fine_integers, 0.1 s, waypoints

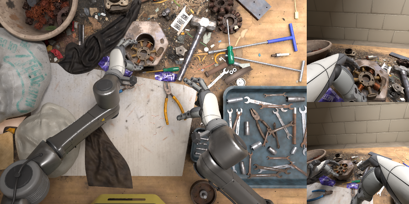R 634 -195 239, 16 57 -81, 96 -27 -1, 104, tips 9 -10 133, 25 113 135, 7 113 135, -11 43 71. L 809 -35 108, 26 -55 -79, -93 -36 -5, 75, tips 11 -4 135, 26 -97 136, 7 -94 135, -11 -47 60. Camera 586 -95 1058, 5 0 -100, 0 -100 0
63419,-19550,23882,-21340,-16086,-6902,10370,872,-1033,13293,2534,11254,13479,693,11302,13513,-1089,4331,7107,80942,-3489,10845,22167,-15404,7924,7545,1084,-361,13455,2647,-9653,13632,743,-9399,13502,-1097,-4708,6014

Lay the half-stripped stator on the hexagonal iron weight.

63412,-19579,23894,-21352,-16033,-6854,10370,861,-1090,13279,2531,11262,13514,698,11292,13516,-1091,4321,7078,80750,-3581,10925,22105,-15343,7883,7590,1097,-352,13467,2644,-9676,13685,840,-9379,13501,-1094,-4554,6036
